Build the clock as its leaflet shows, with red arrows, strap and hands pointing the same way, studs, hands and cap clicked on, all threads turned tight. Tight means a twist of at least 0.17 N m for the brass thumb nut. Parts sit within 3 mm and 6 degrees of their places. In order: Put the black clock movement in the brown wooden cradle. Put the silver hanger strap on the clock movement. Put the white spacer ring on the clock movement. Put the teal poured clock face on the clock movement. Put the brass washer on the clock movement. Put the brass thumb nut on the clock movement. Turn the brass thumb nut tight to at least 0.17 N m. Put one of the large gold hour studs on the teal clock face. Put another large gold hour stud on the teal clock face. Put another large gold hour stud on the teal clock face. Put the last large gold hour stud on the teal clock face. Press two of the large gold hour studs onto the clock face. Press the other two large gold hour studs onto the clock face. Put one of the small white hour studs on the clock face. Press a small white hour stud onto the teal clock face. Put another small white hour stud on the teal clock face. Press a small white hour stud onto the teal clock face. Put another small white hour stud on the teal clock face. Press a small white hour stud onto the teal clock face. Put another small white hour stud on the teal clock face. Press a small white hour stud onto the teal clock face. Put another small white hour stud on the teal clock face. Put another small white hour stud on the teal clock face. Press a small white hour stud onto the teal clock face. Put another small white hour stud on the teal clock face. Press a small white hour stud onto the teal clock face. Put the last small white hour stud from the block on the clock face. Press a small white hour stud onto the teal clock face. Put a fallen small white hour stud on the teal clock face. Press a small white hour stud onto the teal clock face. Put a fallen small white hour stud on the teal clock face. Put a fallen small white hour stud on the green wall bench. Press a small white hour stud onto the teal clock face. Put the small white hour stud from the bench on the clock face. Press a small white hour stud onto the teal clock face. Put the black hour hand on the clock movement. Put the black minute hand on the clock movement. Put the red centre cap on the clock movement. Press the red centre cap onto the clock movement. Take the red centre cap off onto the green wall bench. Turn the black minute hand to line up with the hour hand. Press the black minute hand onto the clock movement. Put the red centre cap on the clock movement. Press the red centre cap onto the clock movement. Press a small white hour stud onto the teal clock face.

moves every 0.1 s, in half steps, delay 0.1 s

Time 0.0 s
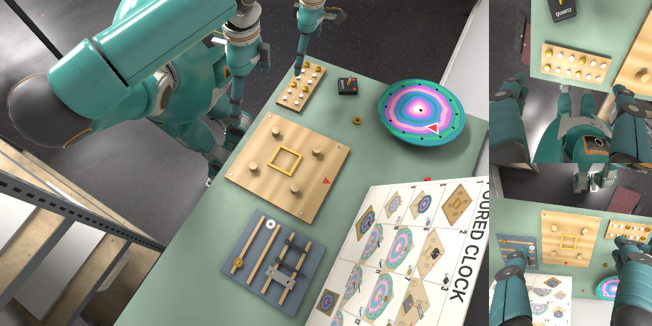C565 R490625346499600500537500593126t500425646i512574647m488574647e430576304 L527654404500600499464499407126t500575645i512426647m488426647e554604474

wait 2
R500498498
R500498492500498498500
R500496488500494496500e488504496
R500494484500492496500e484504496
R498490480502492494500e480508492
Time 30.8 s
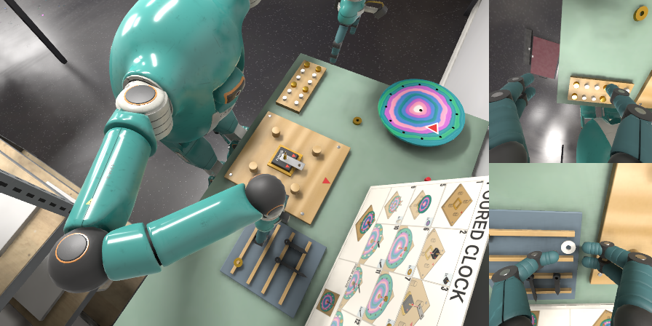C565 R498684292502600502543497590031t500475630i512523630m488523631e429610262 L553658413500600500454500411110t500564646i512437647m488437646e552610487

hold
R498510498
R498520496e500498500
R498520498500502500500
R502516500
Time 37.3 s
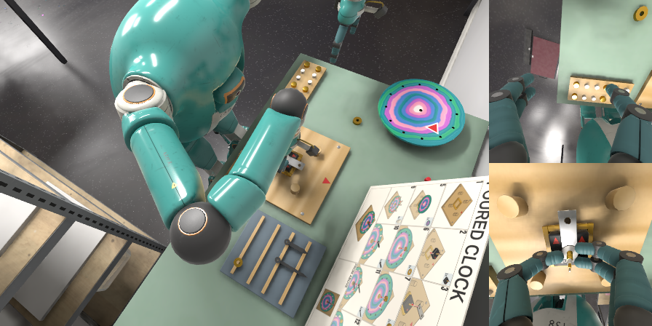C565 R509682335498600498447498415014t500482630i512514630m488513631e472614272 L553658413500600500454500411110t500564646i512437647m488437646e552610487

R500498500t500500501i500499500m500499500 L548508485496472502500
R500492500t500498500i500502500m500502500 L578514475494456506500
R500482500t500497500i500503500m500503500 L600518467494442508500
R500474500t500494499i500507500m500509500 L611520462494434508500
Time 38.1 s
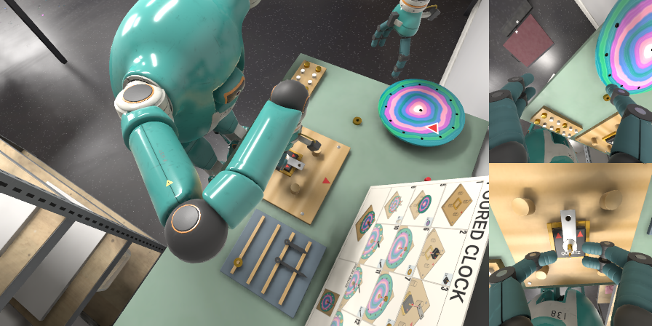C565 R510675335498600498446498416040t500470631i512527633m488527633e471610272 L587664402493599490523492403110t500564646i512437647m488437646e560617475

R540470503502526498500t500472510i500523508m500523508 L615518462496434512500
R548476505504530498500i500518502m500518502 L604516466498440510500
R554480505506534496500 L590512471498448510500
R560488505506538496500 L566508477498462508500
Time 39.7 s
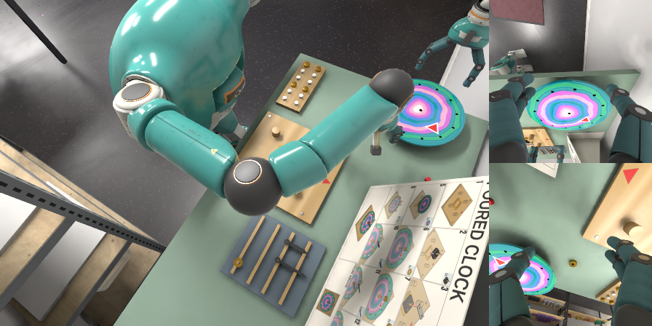C565 R561669340510599512401508514110t500436646i512563647m488562647e494612290 L621669391488597480581498441110t500564646i512437647m488437646e566622444

R562504505510538500500
R558504505508536500500
R554504505508532500500
R544504505506526500500
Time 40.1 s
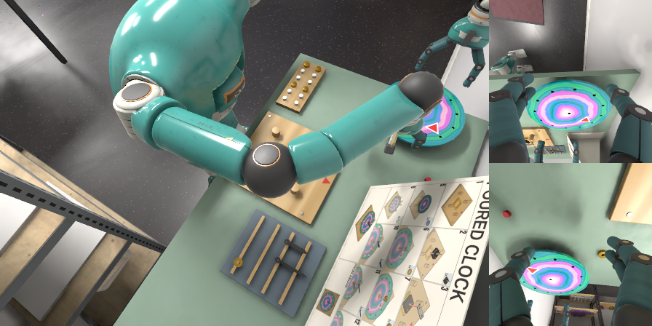C565 R575671341514598515410506543110t500436646i512563647m488562647e500615299 L621669391488597480580498441110t500564646i512437647m488437646e566622444

R532504504506520500500
R524502502504516500500
R520500500504512500500
R512500502502506500500
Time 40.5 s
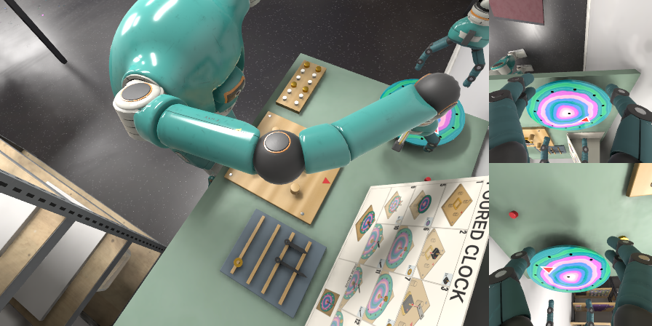C565 R583671342516597517418503558110t500436646i512563647m488562647e504616305 L621669391488597480580498441110t500564646i512437647m488437646e566622444

R504500500500502500500
hold
hold
hold
R496510508 L492510498
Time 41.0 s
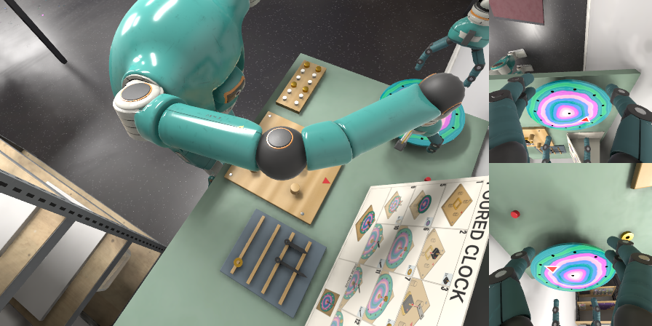C565 R585671342516597518420502560110t500436646i512563647m488562647e505617306 L621669391488597480580498441110t500564646i512437647m488437646e566622444

R494522516 L486522498
R496532512 L488530500
R498534506 L494530500
R500532502 L494528496
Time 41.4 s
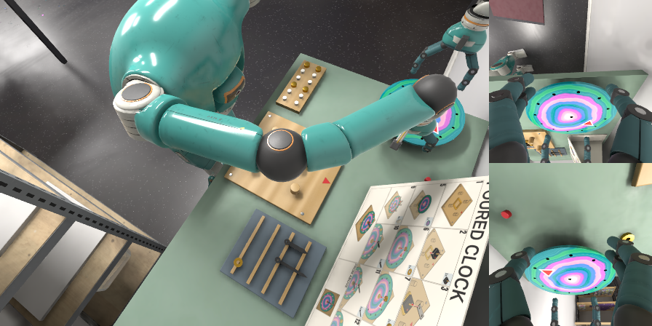C565 R584675344516597517420503560110t500436646i512563647m488562647e505618306 L619673390488597480580498441110t500564646i512437647m488437646e566624447

R504526504 L494522494
R506514508 L494514492
R508504510 L494508490
R510500510 L494502490
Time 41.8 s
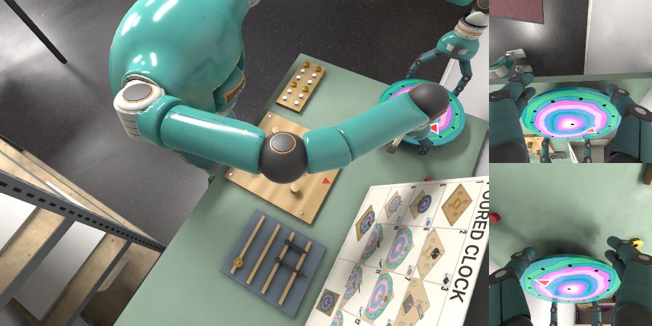C565 R584681345516597518420502560110t500436646i512563647m488562647e506621307 L618678389488597480581498441110t500564646i512437647m488437646e566626448

R508500512 L492500490
L494500492
L496500494498502502500t500499500
R502498504t500501500m500499500
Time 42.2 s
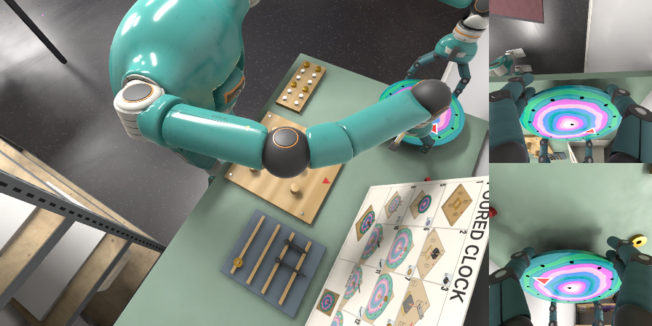C565 R586681347516597517420502560111t500435646i512563647m488564647e507622309 L617678388488597480581498441111t500565645i512437647m488437646e566626448

Lt500498500
Rm500498500
hold
R502496504 Lt500498501m500501501
R502488504 L496490494500502500500
R502478506m500497501 L496480496
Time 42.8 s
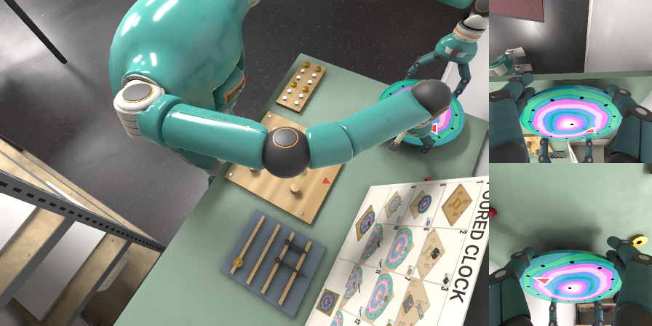C565 R586681347516597517420503560110t500436645i512563647m488564646e507622309 L617679388488597479581498441111t500565645i512437647m488436646e566626447

R502466506502500498500 L496464496t500497501
R502458504 L496454494500502500500m500502501
R498450502 L492446492500502498500m500502500
R490448498502498498500m500496501 L480446490500500498500
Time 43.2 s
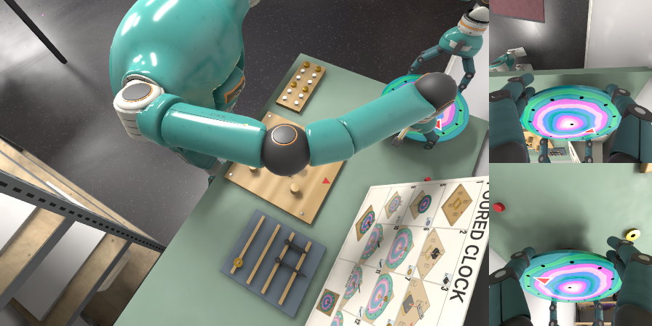C565 R586675347517597518420503560110t500436645i512563647m488564646e506619309 L617672388488597480581498441111t500565646i512437647m488436647e566623447

R466460487504490498500 L448458485500492500500
R442478473502484498500 L414478477500486500500m500502500
R427490465500482500500m500496501e451482425 L394490474500484500500t500497500m500503500
R423496465500480500500 L388496474498484502500e491490552
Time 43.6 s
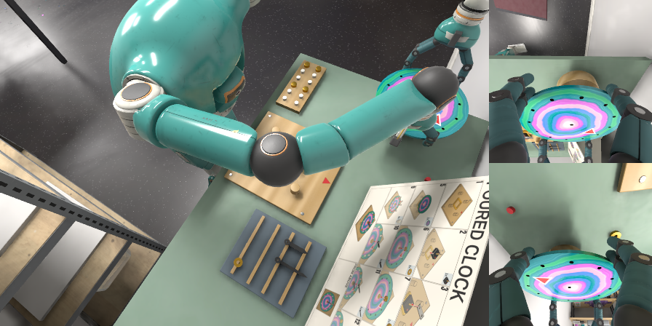C565 R579667343516597520417503555111t500435645i512563647m488564646e501614300 L607664386491598480585497447111t500565646i512437647m488436646e565619454

R424498467502480500500 L386500474498482502500e491486540
R424498467502480500500m500496501 L386498472498482502500
R426498467502480500500t500502501 L386496470498482502500
R426498467500478500500 L386498470498482502500t500496501m500503501
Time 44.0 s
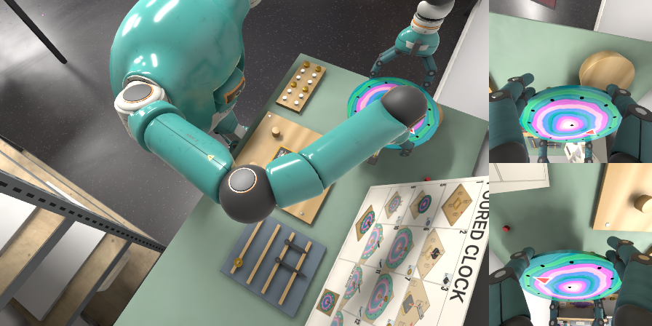C565 R563667335514597522410503543111t500435645i512563647m488564646e489613285 L584664381494598480591497459111t500565645i512437647m488437646e563617463

R426500467500478500500 L388496470498482502500
R426500469500480502500m500495501 L386496470498482502500
R426498469500480502500t500502500 L386498470498482502500
R424498469500480500500 L386498468498484502500e505482460
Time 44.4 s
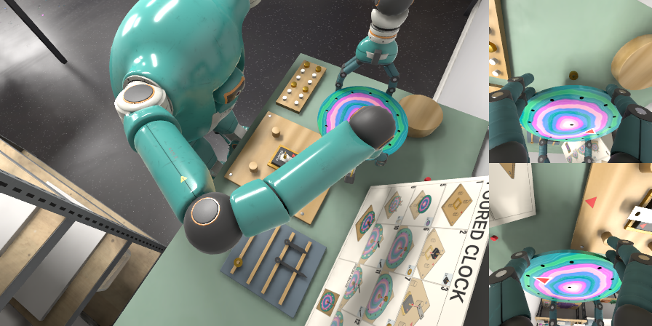C565 R546667326510597523404503529110t500436646i512563647m488564646e476613274 L561664376497598479596497473111t500564645i512437647m488437646e563615462

R426500471502480500500 L388498468498484502500e505482448
R426500471502480500500 L388498468498482502500e505482436
R426500471500480500500 L387498466498482502500e503480422
R426500473500480500500 L387498466498482500500t500496501e495474410
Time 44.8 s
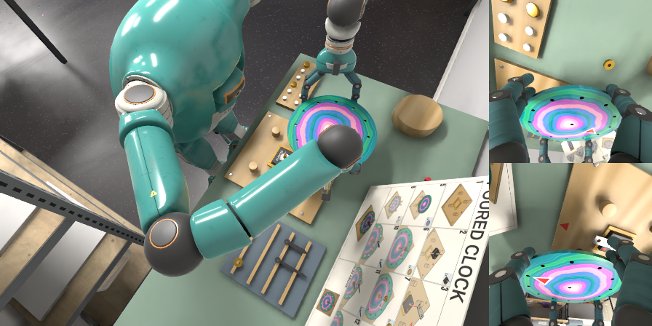C565 R530667319506597525401503515110t500436645i512563647m488564646e461612267 L538664370500598478599497488110t500564645i512437647m488437646e564611452

R428500473500480500500 L392498468500482500500
R432500475500480502500m500494501 L398500468500484502500
R444500481500484502500 L416500471498488502500
R456506489500488500500 L436504479498490500500t500496501m500504501
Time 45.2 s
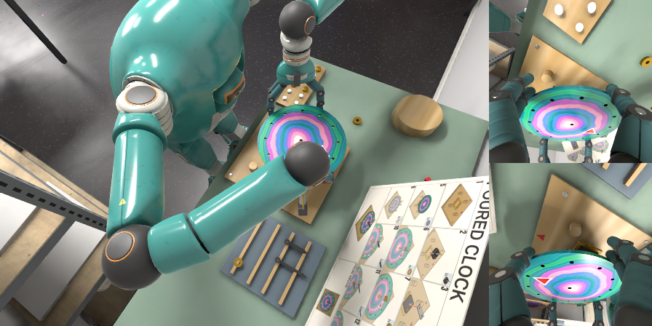C565 R515667312503597525400503500110t500436645i512563647m488563646e447612263 L515664363503598479600497502110t500564645i512437647m488437646e562606432

R476512494 L464510487
R490516500 L486514492
R498512504 L498512494
L498504496m500503501
